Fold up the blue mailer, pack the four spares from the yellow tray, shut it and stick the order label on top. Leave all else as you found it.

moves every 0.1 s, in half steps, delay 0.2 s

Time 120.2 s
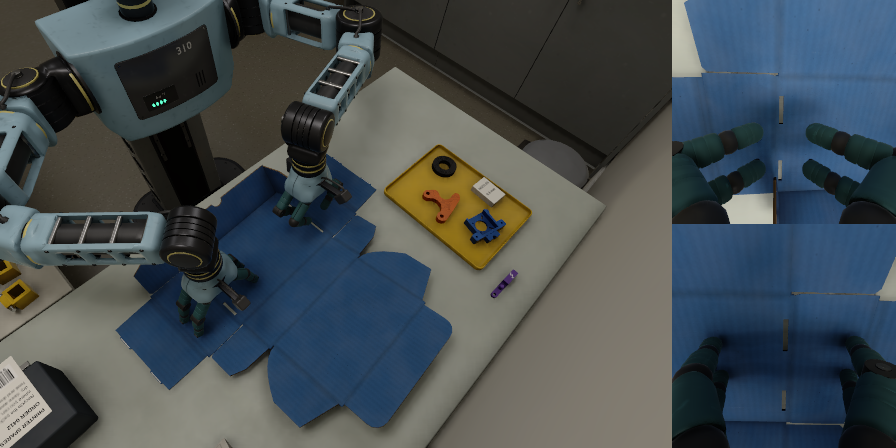C559 R457679319501600500437500422112t519434632i519566631m481566631r481434631e381631326 L498674362502599487436491423032t519524609i519476609m481476609r481524609e517629440

L602494447454494495500
Rt500502500 L600498443454492495500
L601506441458494495500
L599520439462494494500
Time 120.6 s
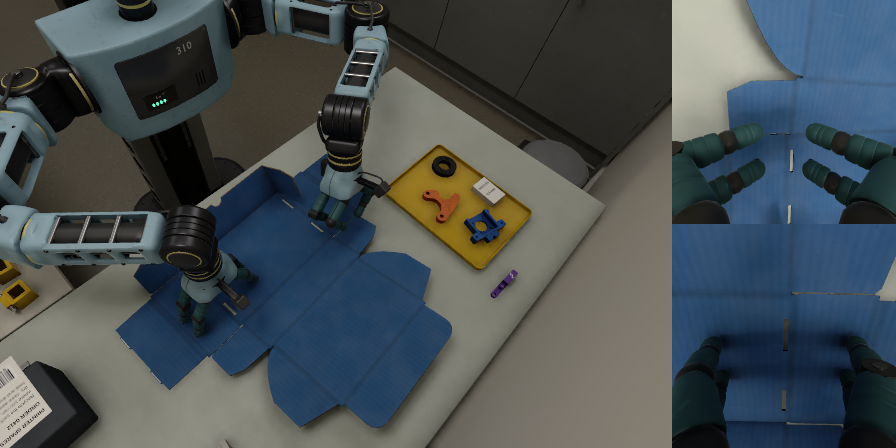C559 R457679319501600499437500422112t519434632i519566631m481566631r481434631e381631326 L512671356505594467438477425032t519524609i519476609m481476609r481524609e521631448

Ri500493502 L583524447472496496500
Rm500492502r500512504 L552520464483496495500
Rt499502500
hold
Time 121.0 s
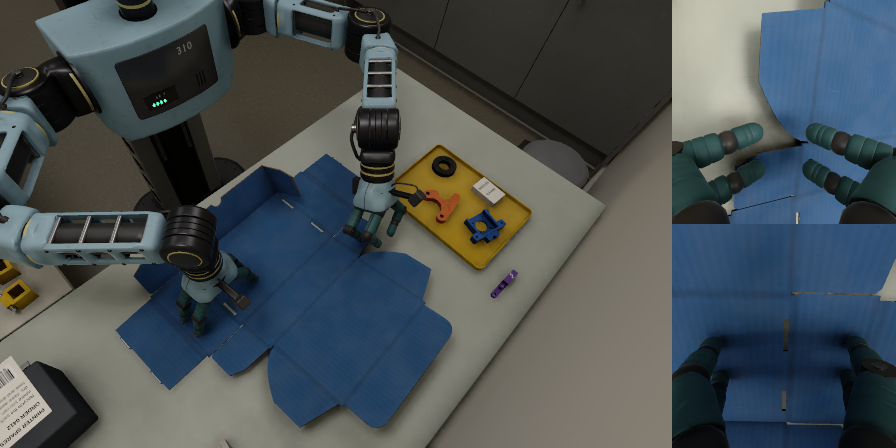C559 R457679319501600499437500422112t519434631i519566631m481567631r481434631e381631326 L529673345508585448440463430032t519524609i519476609m481476609r481524609e522636450

hold
L500502498
Rt500502501m500493503
L501512496500500502500e500502502
L503534494e498508500
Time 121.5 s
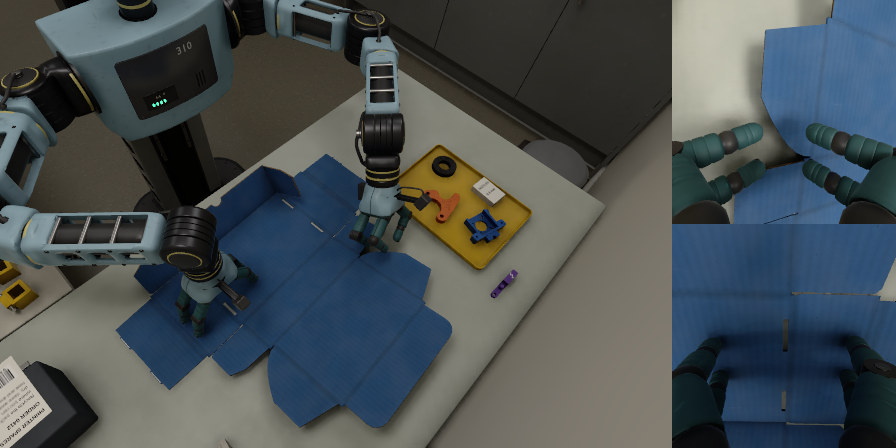C559 R457679319501600500437500422112t518434630i519566631m481566631r481434631e381631326 L531674344510584446440461430032t519524609i519476609m481476609r481524609e522637449

L498542498
L489534506
Rt500502502 L479516515
L472506522
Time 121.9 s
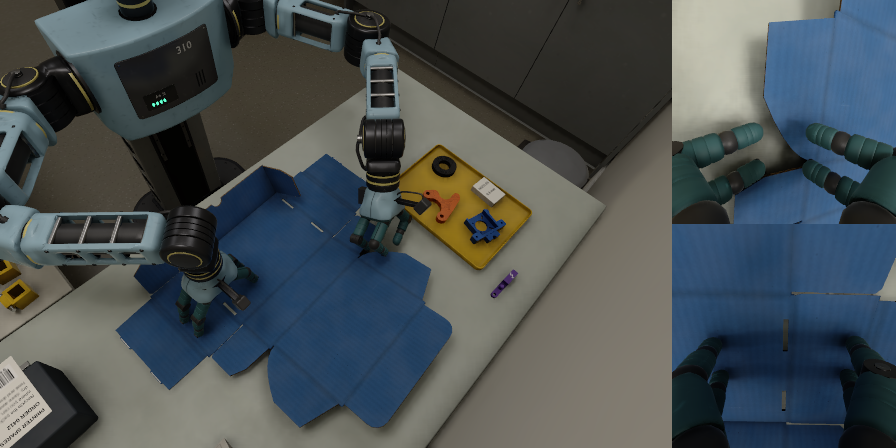C559 R457679319501600500437500422112t518434631i519566631m481566631r481434631e381631326 L531678344509584446440461430032t519524609i519476609m481476609r481524609e522638449

L468492523
Rm500492503 L468474521
L463458514502500498500m500501500
L457448505507500495500
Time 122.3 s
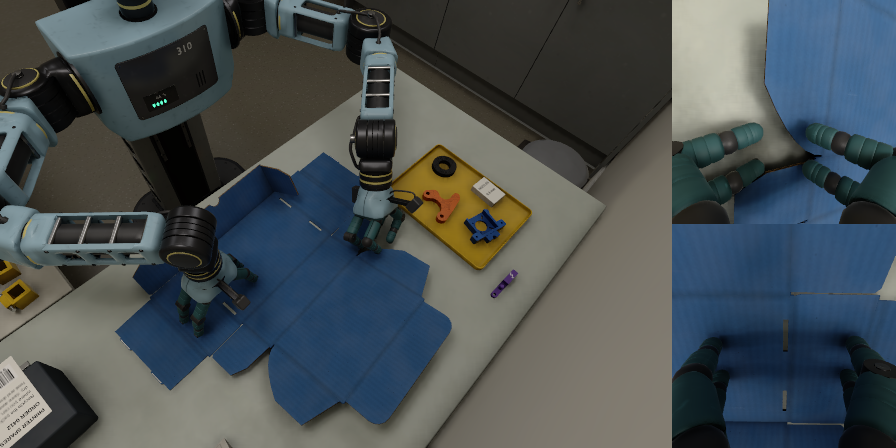C559 R457679319501600500438500422112t518434632i519566631m481567631r481435631e380631326 L528679347509583445440461430032t519524609i519476609m481475609r481524609e524638453

Rr500511504 L444448495509498491500m500502499
L439452486510498487500
Rt502502500m500491504r500510504 L435462477510498485500m500502499
Rr500510503 L432474471510498485500
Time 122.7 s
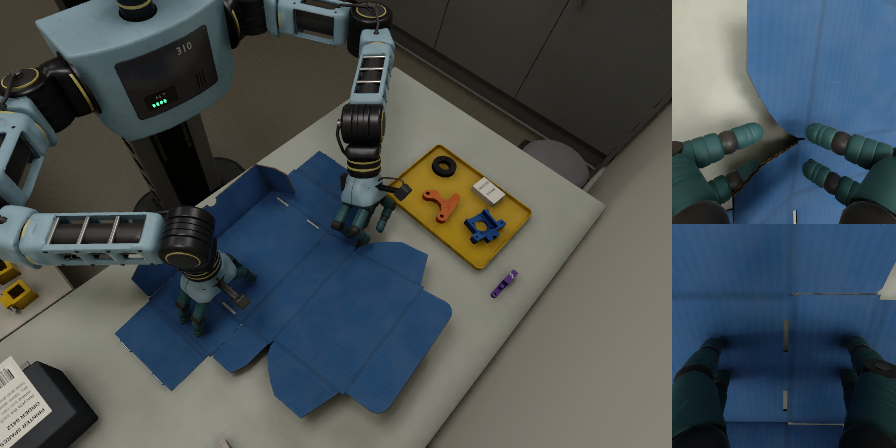C559 R457679319501600500439501421112t518434632i519566631m481567631r481435632e380632326 L522672348511584447439464430032t519524609i519476609m481475610r481524609e523634452

L431488463508498485500m500503499
Ri500492503m500490503 L436500459505498485500
L442514454502498486500m500503498
Rr500509503 L453526454500498488500
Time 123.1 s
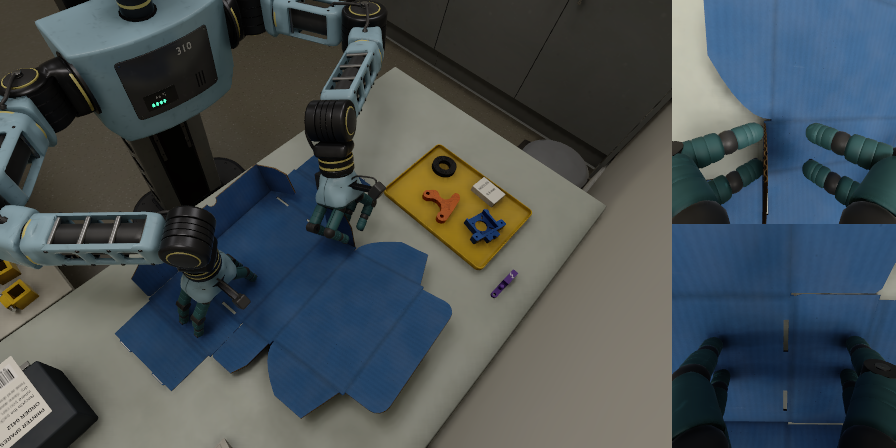C559 R457679319501600500439500421112t518434631i519566631m481567631r481435632e381632326 L512667345518586452437473427032t519524609i519476609m481475610r481524609e519630444

L463536456500498490500
L472542459497498491500
L481542465
Ri500493503 L488540472m500500501
